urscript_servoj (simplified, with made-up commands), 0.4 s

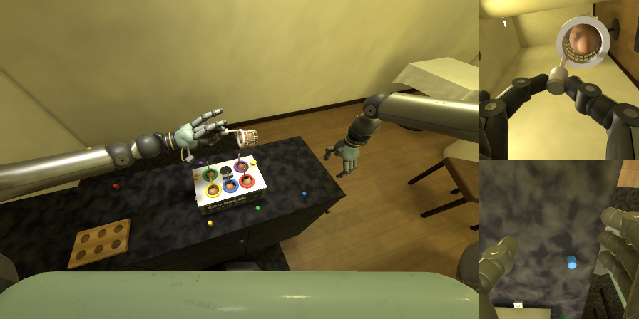R joints 104 53 -125 83 -67 10 -85, 558 -429 1030, 0 -2 -100, -90 -43 1, 77, tips 0 -49 145, 23 47 147, 0 46 147, -23 47 146. L joints 75 65 -100 114 11 25 60, 546 65 1238, 29 -96 -2, 20 8 -98, 11, tips 0 13 143, 23 -77 145, 0 -16 146, -23 -78 145. Torso joints 889. Base. Head 0 52. Camera 131 0 1613, 62 0 -79, 0 -100 0
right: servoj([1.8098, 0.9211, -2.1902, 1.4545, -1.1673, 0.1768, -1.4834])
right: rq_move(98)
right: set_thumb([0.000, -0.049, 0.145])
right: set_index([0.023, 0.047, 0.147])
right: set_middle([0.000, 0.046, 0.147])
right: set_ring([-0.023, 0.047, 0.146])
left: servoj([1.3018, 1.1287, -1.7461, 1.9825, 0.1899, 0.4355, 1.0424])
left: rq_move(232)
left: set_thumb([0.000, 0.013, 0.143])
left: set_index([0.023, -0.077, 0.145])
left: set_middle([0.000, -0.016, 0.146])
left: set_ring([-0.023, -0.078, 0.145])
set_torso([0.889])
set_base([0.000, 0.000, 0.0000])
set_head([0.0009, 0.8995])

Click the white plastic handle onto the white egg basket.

right: servoj([1.8113, 0.9219, -2.1899, 1.4558, -1.1686, 0.1770, -1.4833])
right: rq_move(97)
right: set_middle([0.000, 0.047, 0.147])
right: set_ring([-0.023, 0.047, 0.147])
left: servoj([1.1771, 1.1254, -1.6382, 1.9693, 0.1839, 0.3914, 1.7349])
left: rq_move(255)
left: set_thumb([0.000, -0.016, 0.124])
left: set_middle([0.000, 0.032, 0.111])
set_base([0.000, 0.000, -0.0005])
set_head([-0.0007, 0.8995])
